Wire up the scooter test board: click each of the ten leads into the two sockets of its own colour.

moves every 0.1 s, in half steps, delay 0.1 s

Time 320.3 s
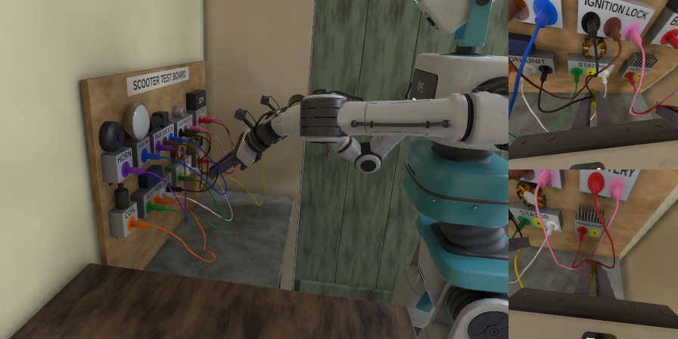C519 R485597557430568519520494598011e596591550 L468598515431564534517469593012e535536422

R416510512 L456508505
R436508509501498502500 L478506502
R457506504
R479506500 L500500500
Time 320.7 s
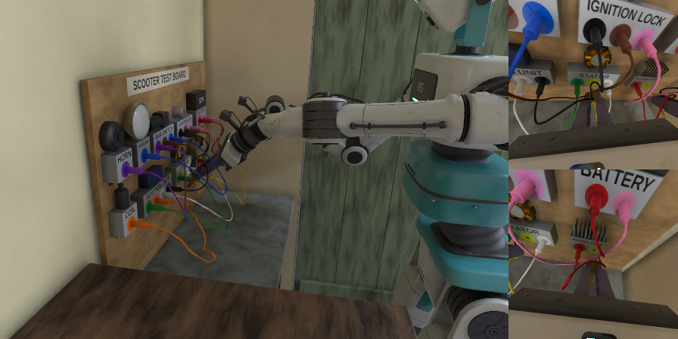C519 R470599559429568517518493598011e586585549 L462599515430563533517469594012e536538425

R494502500
hold
hold
hold
R490502503 L490500503
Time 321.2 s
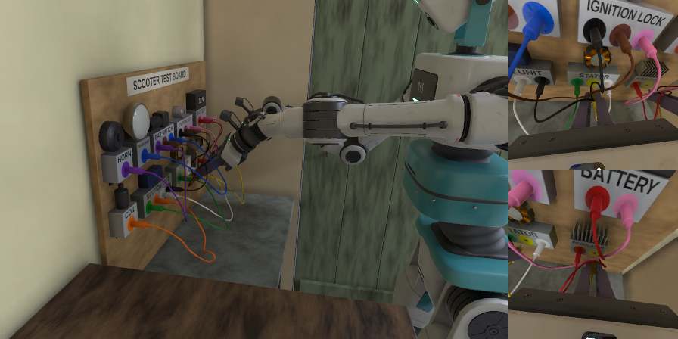C519 R469599559429568518518493598011e586585549 L462599515430563533517469594012e536538425

R482502503 L481500508
R482500503 L481502508
R484500503 L485500505
R486500502 L486500502
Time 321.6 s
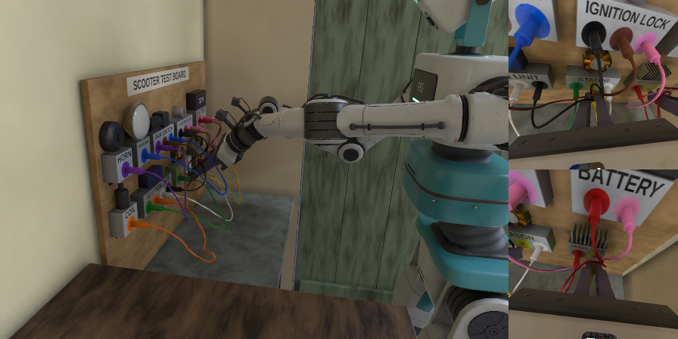C519 R466599560429568518518493598011e583583548 L458599517430563533517469594012e538539429

R486500502 L486500502
R482500503 L482500503
R477502507 L475500505
R473502506 L471502507
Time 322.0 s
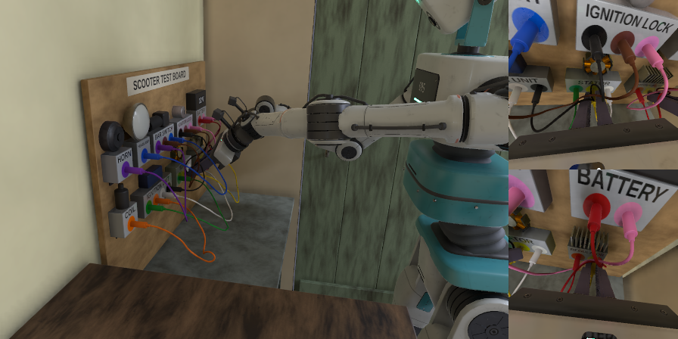C519 R463599560429569517518493598011e581581547 L457599517431564533516469594012e539540431

R473502506 L467502508
R471502507 L469502507
hold
hold
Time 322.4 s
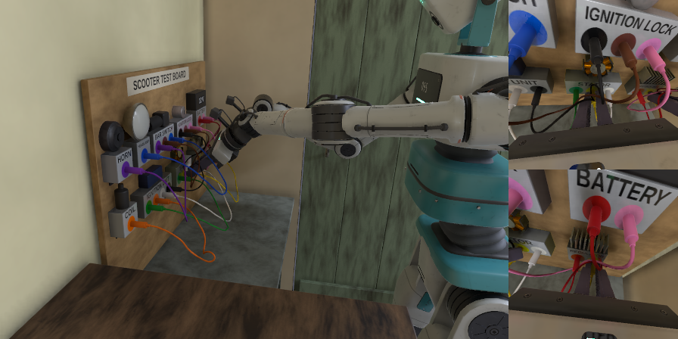C519 R463599560431570517517493598011e579580547 L456599517431565532516470594012e540540433

R487502504 L485502505
R499502502 L498502501
R501502502 L500502500
R499502502501500502515 L500502500500500500514
